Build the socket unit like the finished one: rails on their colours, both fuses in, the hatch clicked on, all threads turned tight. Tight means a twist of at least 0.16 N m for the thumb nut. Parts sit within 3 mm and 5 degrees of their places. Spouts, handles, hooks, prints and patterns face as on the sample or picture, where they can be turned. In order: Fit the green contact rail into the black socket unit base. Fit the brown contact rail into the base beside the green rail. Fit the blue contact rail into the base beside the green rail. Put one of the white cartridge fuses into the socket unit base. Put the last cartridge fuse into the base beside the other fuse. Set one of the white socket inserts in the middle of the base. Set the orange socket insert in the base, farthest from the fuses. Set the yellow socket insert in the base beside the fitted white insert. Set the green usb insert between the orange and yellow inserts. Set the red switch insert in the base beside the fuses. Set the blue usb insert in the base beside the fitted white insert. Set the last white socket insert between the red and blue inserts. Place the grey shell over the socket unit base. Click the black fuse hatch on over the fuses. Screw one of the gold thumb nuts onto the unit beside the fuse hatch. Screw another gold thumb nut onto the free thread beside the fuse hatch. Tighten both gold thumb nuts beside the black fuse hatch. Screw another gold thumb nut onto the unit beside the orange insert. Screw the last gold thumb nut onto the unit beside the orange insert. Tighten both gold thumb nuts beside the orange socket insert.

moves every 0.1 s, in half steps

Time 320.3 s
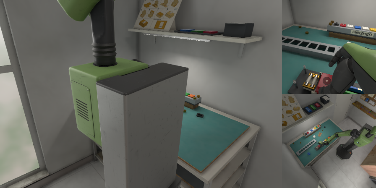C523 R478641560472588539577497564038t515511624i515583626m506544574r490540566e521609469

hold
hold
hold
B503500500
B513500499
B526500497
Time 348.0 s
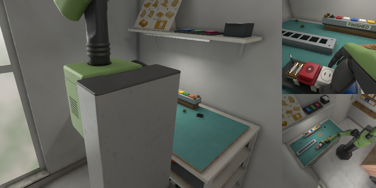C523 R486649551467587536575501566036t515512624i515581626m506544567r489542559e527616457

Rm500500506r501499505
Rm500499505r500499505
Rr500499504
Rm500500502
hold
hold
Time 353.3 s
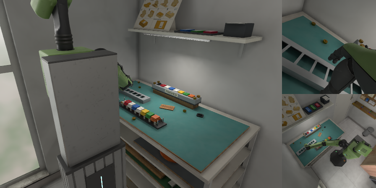C523 R471644622500600502576499565096t515491624i524603625m506602625r490540566e472599533

R534522518495496497500
R518514507498496498500
hold
R500500498502500500500
hold
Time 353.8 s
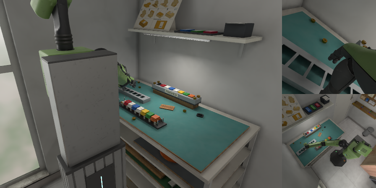C523 R476647625501600500574500567096t515491624i524603625m506602625r490540566e471597534

R500500500
R500502500
R498514502500500502500
R498530502499500504500
R498536502499498504500
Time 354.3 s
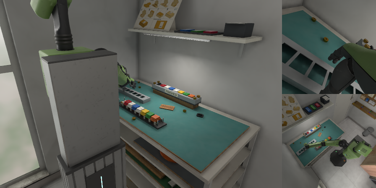C523 R476650625499600500574501567096t515491624i524603625m506602625r490540566e470597535

R498534500
R498520500500500502500
hold
R500500500500500500500
hold
Rt500505500i500496500m500496500
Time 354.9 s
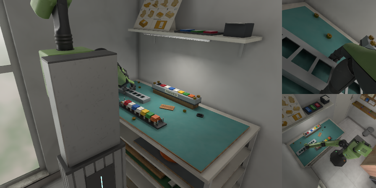C523 R476655625498600499574502568096t515491624i524603625m506602625r490540566e469597535

Rm500495500
Rt500505500i500496500m500495500
Rt500505500i500496500m500495500
Rt500505500i500496500m500495500
Rt500505500i500496500m500495500
Rt500508501i500498500m500497500r500500499
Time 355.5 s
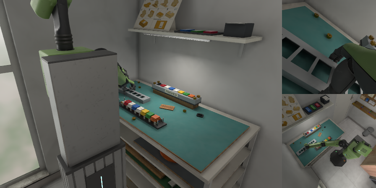C523 R476655625498600499574502568082t515498624i524595625m506595625r490540566e469597535

Rt501523501i499491501m500491500r500500497
Rt501536498i499484501m500484499
R500498500t502538497i499482502m500481499r500500497
Rt502538496i499480501m499479498r500500497
Rr500500497
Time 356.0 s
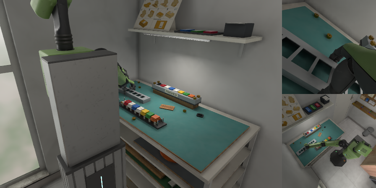C523 R476655625498600499574502568079t515502625i524595626m506595625r490540562e469597535

Rr500500497
Rr500500497
hold
R500496500r500501497
R500484500
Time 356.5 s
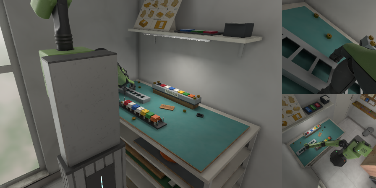C523 R476655625498600499574502568078t515502625i524595626m506595625r490540558e469597535

R498470500500502498500
R498462498m500480498r500501499
R500462498500500498500
R500474500500500498500
hold
